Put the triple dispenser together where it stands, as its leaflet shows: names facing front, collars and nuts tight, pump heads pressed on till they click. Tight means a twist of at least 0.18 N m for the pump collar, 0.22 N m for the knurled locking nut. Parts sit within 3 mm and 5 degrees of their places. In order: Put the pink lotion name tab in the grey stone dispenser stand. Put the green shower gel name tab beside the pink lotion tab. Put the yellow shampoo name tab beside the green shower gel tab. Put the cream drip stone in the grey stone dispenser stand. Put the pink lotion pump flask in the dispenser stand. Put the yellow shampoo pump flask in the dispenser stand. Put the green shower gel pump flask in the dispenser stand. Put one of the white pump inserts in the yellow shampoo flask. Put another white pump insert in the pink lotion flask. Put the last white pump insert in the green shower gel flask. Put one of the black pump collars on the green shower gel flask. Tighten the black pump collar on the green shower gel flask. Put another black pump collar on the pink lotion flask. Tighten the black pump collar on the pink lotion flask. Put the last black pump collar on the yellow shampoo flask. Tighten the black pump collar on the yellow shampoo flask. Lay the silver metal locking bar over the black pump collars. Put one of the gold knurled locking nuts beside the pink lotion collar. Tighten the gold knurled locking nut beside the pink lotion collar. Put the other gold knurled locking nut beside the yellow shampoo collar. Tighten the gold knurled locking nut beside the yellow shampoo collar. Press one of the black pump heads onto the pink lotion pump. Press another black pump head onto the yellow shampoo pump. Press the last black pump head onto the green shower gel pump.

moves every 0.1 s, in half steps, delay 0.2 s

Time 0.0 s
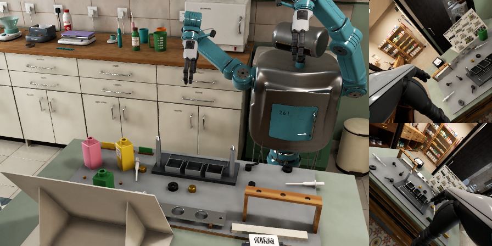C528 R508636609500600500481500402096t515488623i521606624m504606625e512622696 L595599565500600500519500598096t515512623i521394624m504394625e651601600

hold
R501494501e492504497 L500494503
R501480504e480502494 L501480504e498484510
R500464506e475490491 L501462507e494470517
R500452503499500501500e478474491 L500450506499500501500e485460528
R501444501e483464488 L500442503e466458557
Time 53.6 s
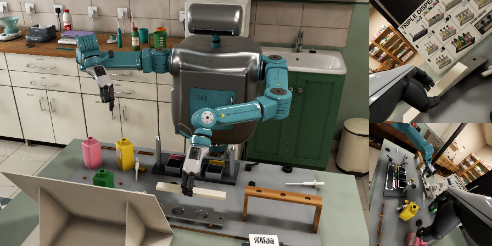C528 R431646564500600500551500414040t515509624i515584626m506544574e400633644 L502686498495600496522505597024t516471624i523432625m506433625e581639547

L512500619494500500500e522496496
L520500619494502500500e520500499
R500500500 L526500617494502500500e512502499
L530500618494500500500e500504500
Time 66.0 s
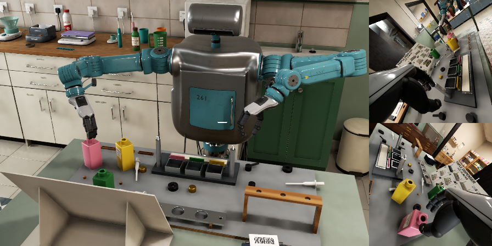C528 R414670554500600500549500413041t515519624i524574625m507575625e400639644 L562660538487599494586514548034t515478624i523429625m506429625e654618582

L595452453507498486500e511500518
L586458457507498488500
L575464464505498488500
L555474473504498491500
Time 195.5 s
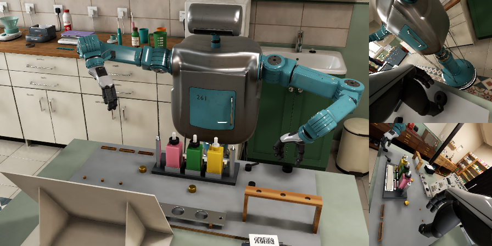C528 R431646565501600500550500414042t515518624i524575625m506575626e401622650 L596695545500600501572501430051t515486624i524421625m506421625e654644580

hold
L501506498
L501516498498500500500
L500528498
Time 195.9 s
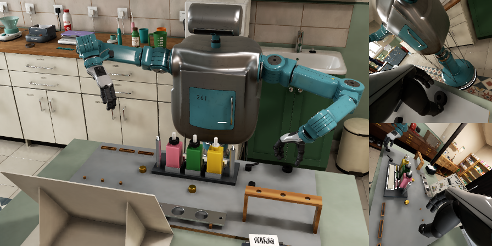C528 R431646565500600500551500414042t515518624i524575625m506575626e401622650 L596695545500600501571500430051t515486624i524421625m506421625e654644580

L500534498
L501528496e497500495
L501518496
L500508500498500499500
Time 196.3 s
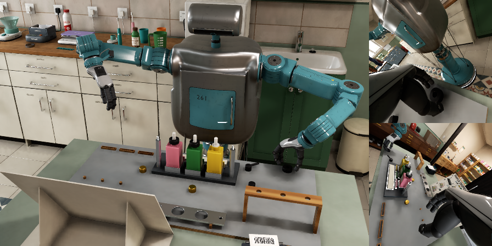C528 R431646565500600500551500414042t515518624i524575625m506575626e401622650 L596701545500600500571500430051t515486624i524421625m506421625e654646579

L500504502
hold
hold
Lt500497500i500503500m500503500
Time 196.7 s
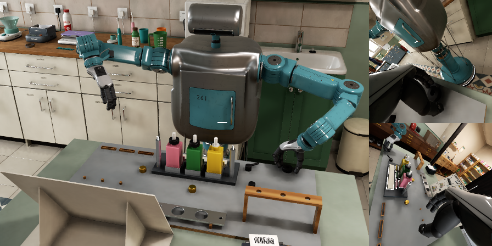C528 R431646565500600500551500414042t515518624i524575625m506575626e401622650 L596702544501600499571499430050t515486624i524421625m506421625e654645579

L500502500t500492500i500508500m500508500
Lt500488500i500512500m500512500
Lt500489500i500510500m500510500
Lt500496499i500502499m500502499
Lt500492498i499503499m500503498
Lt501486496i499506498m500506497
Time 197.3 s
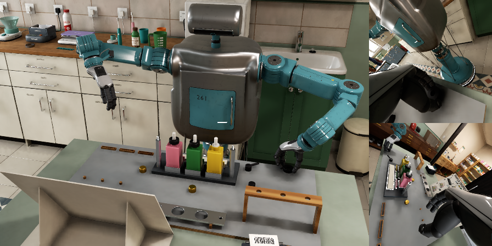C528 R431646565500600500551500414042t515518624i524575625m506575626e401622650 L596703544501600499571499430031t515477625i524432626m506431626e654645579

Lt501486497
L498492499t501486497i499508498m500508498
L496482499500498500500
L489462499500494500500
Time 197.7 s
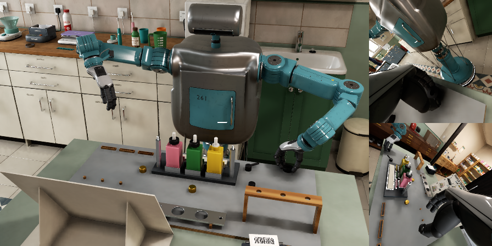C528 R431646565500600500551500414042t515518624i524575625m506575626e401622650 L596703544501600499571499430029t515475624i524431625m506431624e654645579

L479440497500490500500m500507498
L464418495500484500500
L451404494500478500500
L444396492502472500500
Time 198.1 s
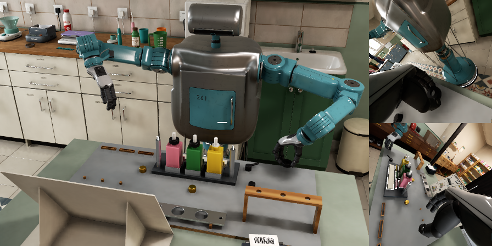C528 R431646565500600500551500414042t515518624i524575625m506575626e401622650 L593692544501600499575499434028t515475624i524432625m506431625e653643578

L440392493502472501500
L436396492500472502500
L432406491500472500500e467470461
Re501496504 L421426489500472500500
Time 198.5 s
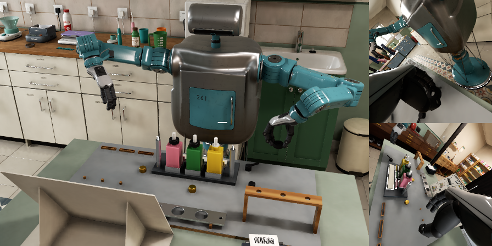C528 R431646565500600500551500414042t515518624i524575625m506575626e401622650 L581670542501600500587499450028t515475624i524432625m506431625e649639572

L406448487500470500500
L391472485500470502500
L382490483500472502500
L378500484500472502500
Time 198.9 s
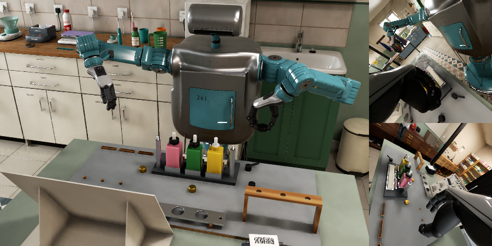C528 R431646565500600500551500414042t515518624i524575625m506575626e401621650 L562655540501600500595499470028t515475624i524432625m506431625e637634561

L383506485498472500500e421486458
L400514487498474500500e437488471
L423522491499476502500
L455524493499484502500
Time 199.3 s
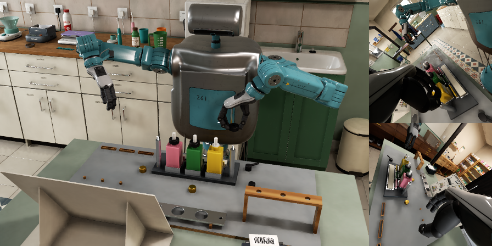C528 R431646565500600500551500414042t515518624i524575625m506575626e401621650 L537655536502600500599498490028t515475624i524432625m506431625e621631552

L478522495500490502500
L493514498
hold
L500500500498500500500
